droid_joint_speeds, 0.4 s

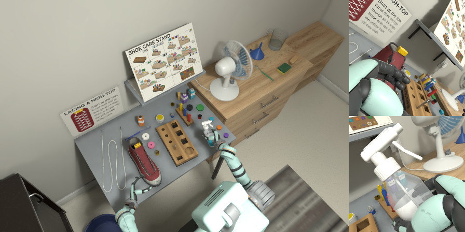R joints 5 18 13 129 27 -72 105, 500 -344 169, 77 42 -47, 49 -87 2, 9, tips 14 29 101, 17 58 104, 2 42 102. L joints 12 13 2 118 93 -69 68, 454 88 201, -6 -100 -1, -99 6 15, 62, tips 13 -2 105, 18 -76 105, 3 -77 105. Torso joints 233. Base. Camera 27 286 1505, 42 -35 -83, -61 -79 3

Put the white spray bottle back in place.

[0.28, -0.22, 0.01, -0.28, -0.81, -0.14, 0.33, 0.99, -0.003, 0.001, 0.000, -0.001, 0.002, 0.004, -0.001, -0.003, -0.002, 0.02, 0.06, -0.07, -0.03, -0.03, 0.19, -0.10, 0.23, 0.000, 0.000, 0.000, 0.000, 0.000, 0.000, 0.000, 0.000, 0.000, -0.001, 0.000, 0.000, 0.000]
